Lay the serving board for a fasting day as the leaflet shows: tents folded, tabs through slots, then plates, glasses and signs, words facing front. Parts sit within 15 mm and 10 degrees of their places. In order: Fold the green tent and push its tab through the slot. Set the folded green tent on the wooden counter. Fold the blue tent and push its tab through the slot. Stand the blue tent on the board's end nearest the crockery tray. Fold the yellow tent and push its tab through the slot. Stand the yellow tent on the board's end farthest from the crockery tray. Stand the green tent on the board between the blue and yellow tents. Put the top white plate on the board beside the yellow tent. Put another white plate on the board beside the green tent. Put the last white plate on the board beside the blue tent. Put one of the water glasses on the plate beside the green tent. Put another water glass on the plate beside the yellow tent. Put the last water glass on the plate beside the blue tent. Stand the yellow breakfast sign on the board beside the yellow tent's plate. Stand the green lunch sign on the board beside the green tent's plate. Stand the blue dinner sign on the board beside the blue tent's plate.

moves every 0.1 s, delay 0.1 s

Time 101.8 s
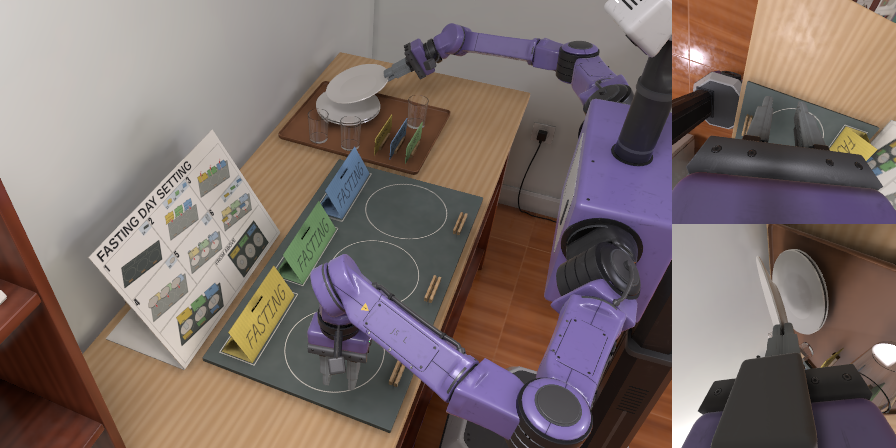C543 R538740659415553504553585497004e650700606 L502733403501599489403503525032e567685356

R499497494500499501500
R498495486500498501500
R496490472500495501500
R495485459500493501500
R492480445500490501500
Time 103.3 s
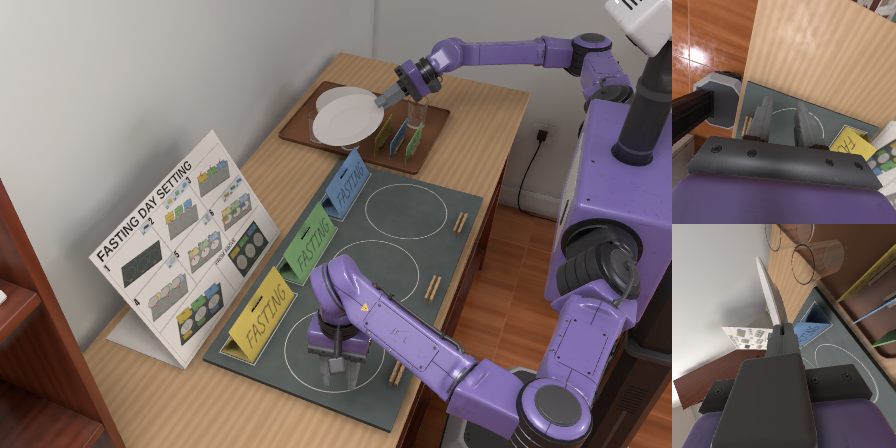C543 R528729604419553476551585515004e656695606 L502733403501599489403503525032e567685356

R490495422500486502500
R489495422500486502500
R490496422499487501500
R490497423499487501500
R490498423499487501500
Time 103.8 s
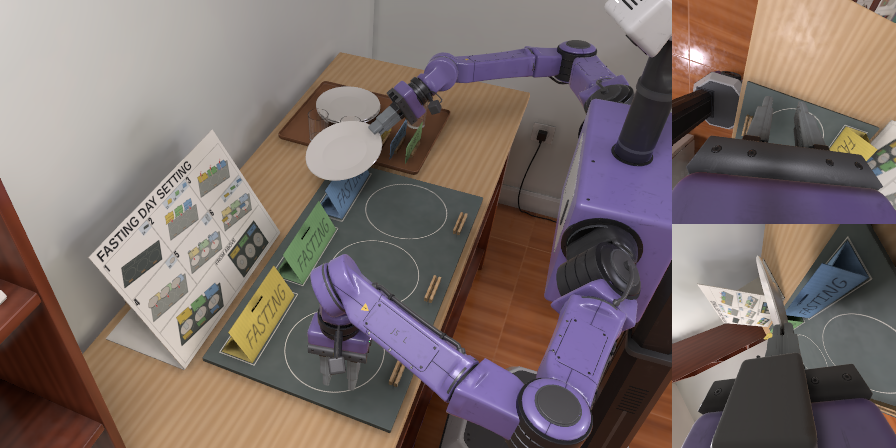C543 R523728570425553460546585525004e647700606 L502733403501599489403503525032e567685356

R491499423499486501500
R491500423499486501500
R491501423499486501500e456517487
R491502423499486501500e453517483
R491502423499486501500e452515480
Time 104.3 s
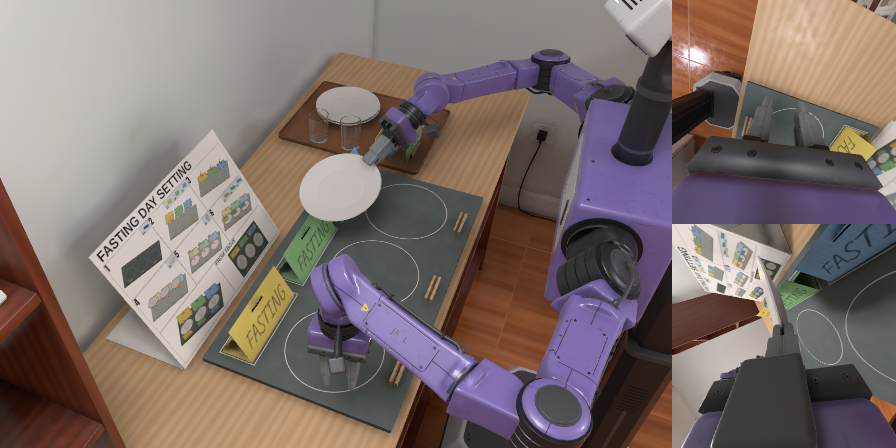C543 R518728540434553447541585533004e631705604 L502733403501599489403503525032e567685356

R491502423499487502500e452512477
R491501423499487502500e451511473
R492502424499487501500e452511469
R492505425499487501500e453511465
R492509426499487501500e455510462
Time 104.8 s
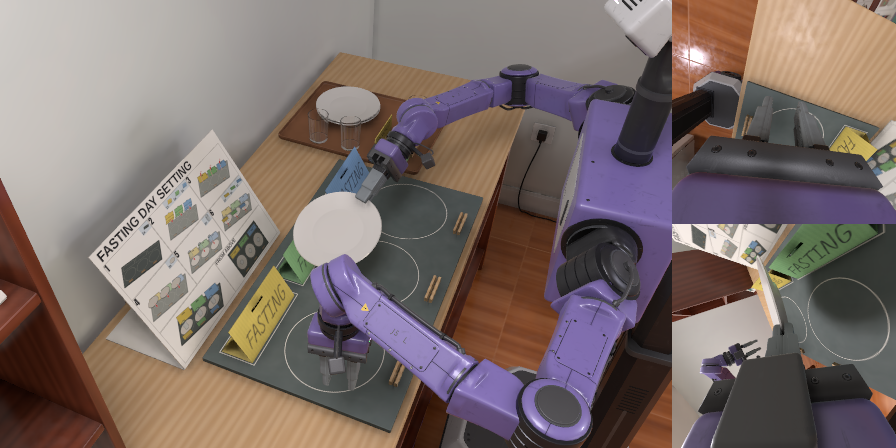C543 R514729509444552435534585540004e612710595 L502733403501599489403503525032e567685356

R492516428499487501500e459513459
R492523430499487501500e463515456
R492529433499488501500e467517453
R493533436499489501500e472517453
R494534444499490501500e478517455
